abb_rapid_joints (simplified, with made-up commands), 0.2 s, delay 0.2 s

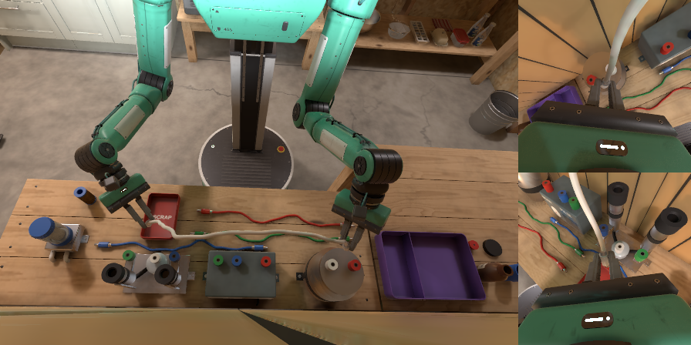R joints 3 11 11 105 47 -75 -54, 588 -277 151, 58 50 -64, 71 -69 10, 16. L joints 22 -9 8 107 -4 -94 -51, 654 236 243, 56 -6 -83, -57 -75 -33, 16. Torso joints 808. Base. Camera 800 -24 880, -45 6 -89, -1 100 7
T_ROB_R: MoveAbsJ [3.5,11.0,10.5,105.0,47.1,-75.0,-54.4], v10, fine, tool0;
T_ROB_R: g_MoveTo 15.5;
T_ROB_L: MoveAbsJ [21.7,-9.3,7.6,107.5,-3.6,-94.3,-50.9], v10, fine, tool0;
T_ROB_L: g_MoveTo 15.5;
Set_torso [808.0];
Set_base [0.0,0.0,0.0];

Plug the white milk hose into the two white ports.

T_ROB_R: MoveAbsJ [8.7,5.1,13.3,89.4,55.5,-61.2,-63.9], v400, fine, tool0;
T_ROB_R: g_MoveTo 0.3;
T_ROB_L: MoveAbsJ [24.8,-10.3,13.0,101.3,6.3,-91.2,-43.1], v150, fine, tool0;
T_ROB_L: g_MoveTo 0.0;
Set_base [0.0,-0.1,0.0];
